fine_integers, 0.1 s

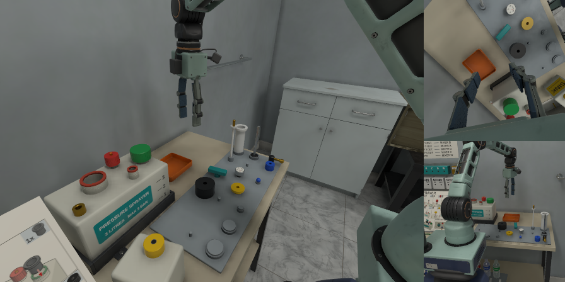R 583 -164 999, 0 1 -100, -92 39 0, 70. Base. Camera 224 315 1232, 44 -76 -47, -86 -51 3
58269,-16382,99926,-17345,26097,99,6959,0,0,0

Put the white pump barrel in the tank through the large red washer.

56354,-22166,100226,-19877,24234,111,6963,-10,-7,0
